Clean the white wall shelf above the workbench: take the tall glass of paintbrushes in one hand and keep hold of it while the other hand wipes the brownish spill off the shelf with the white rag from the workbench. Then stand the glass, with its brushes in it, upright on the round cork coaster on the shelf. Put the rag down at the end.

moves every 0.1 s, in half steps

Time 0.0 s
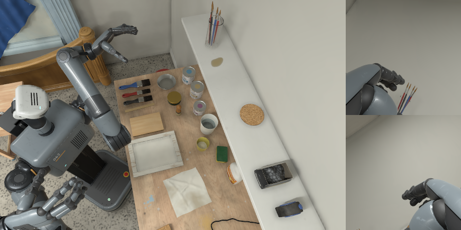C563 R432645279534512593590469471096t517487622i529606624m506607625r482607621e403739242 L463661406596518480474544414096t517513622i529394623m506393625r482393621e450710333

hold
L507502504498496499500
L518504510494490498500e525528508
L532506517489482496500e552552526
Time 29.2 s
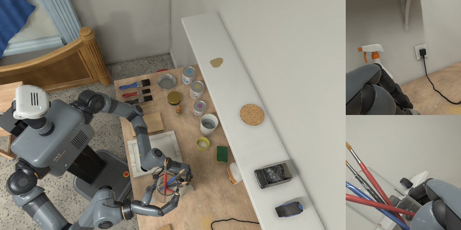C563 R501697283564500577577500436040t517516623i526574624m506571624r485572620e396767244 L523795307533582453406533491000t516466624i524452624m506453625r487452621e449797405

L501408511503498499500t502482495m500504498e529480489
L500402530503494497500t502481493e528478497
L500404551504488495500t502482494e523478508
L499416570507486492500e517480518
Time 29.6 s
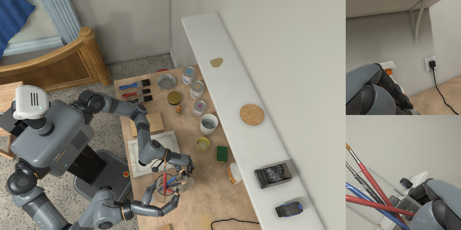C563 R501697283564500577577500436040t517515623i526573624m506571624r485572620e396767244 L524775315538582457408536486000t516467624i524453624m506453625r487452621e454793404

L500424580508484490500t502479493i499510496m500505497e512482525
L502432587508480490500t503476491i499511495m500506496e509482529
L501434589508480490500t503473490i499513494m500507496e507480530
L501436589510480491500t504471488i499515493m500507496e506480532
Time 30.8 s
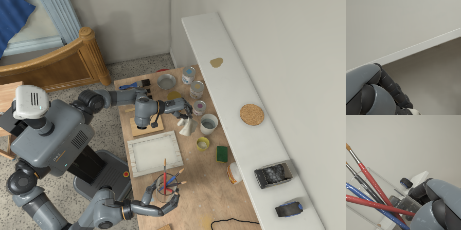C563 R501697283564500577577500436040t517515623i526573624m506571624r485572620e396767244 L523736371563577489426556463000t516465624i524451624m506453624r487452621e456781424

Rt504527495i499482496r499495499 L480448597508486496500
L476450593506488496500e485488531
L474452595507490498500
L471454596507490498500t504468486
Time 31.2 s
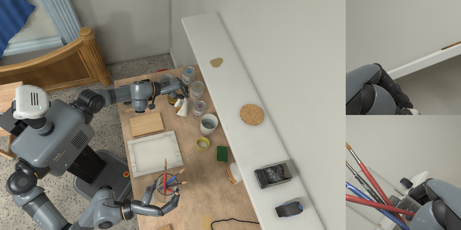C563 R501697283564500577577500436040t517516623i526573624m506571624r485572620e396767244 L518724394566575499431560460000t516465624i524451624m506453624r487452621e453779430

L471456596506490500500
L470458593506492500500
L471462585504492499500
L477470566504494499500
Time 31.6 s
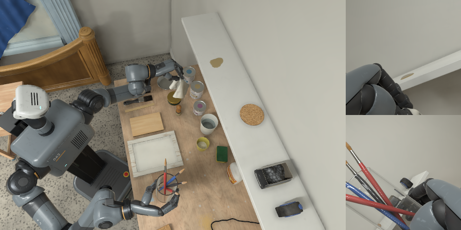C563 R501697283564500577577500436040t517516623i526573624m506571624r485572620e396767244 L513715414566575506434562458000t516465624i524451624m506453624r487452621e452778433

L484478547504494499500
L492488525503496499500
Lt504471488i499517492m500507496
Lt503478492i499512495m500505497
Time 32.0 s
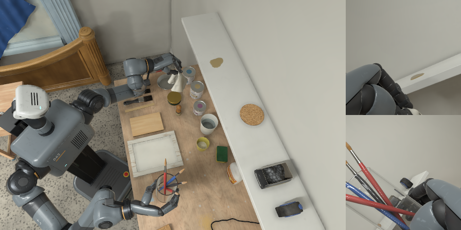C563 R501697283564500577577500436040t517516623i526573624m506571624r485572620e396767244 L511713418566574508435563458000t516465624i524451624m506453624r487452621e451777434

Lt502484495i499509496m500503498
hold
R497494501 L497496501e496494505
R497484501e500486500 L497486501e496484505
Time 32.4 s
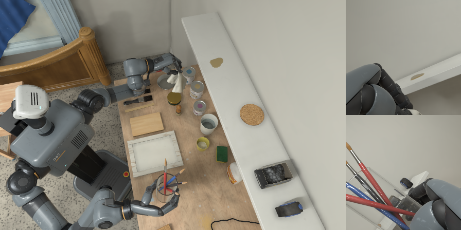C563 R501696283564500577577500436040t517516623i526573624m506571624r485572620e396766244 L511713418566574508435563457000t516466624i524452624m506453624r487452621e451777434

R497470501e500470500 L498470499e499470502
R497456501e503456499 L498456499e502458501
R498444499e504448499 L498446499e506448500
R498442499e504446499 L497446501e506448500
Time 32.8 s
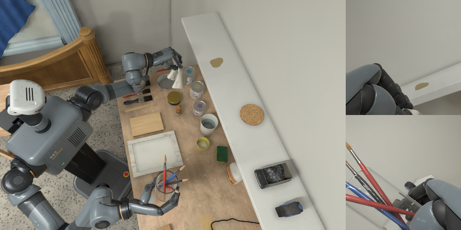C563 R501686283564500577577500436040t517516623i526573624m506571624r485572620e396758244 L511703418566574508435563457000t516466624i524452624m506453624r487452621e452768435

R498452499e503452499 L500454500e502454501
R500462500e500460500 L500460500e498462499
R499460502e500458500 L500460500e498460499
R497454501e500454500 L497454501e500456500
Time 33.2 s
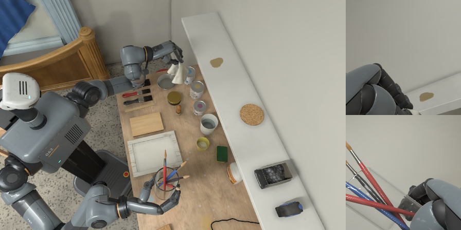C563 R501677283564500577577500436040t517516623i526573624m506571624r485572620e397749244 L512694418566574508435563458000t516466624i524452624m506453624r487452621e452759435

R498456499t502527495i499482496r499495499e500456500 L497458501e497458501
R498464499e496464501 L497466501e492468499
R497482501e496480501 L498484499e492484499
Re498494499
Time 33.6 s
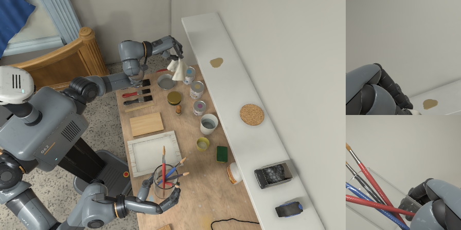C563 R501671283564500577577500436040t517516623i526573624m506571624r485572620e396741244 L511688418566574508435563457000t516466624i524452624m506453624r487452621e451752435

L500500500
hold
hold
hold
